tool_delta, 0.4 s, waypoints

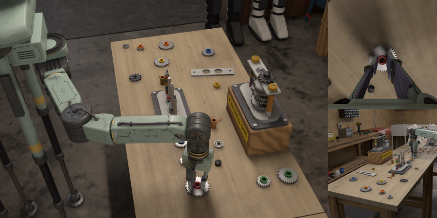R 64 1025 767, 0 100 0, -94 0 34, 22. Base. Camera 1054, -3 68 74, 100 4 0

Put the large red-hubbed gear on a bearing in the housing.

R473516417500500500490 B500500500
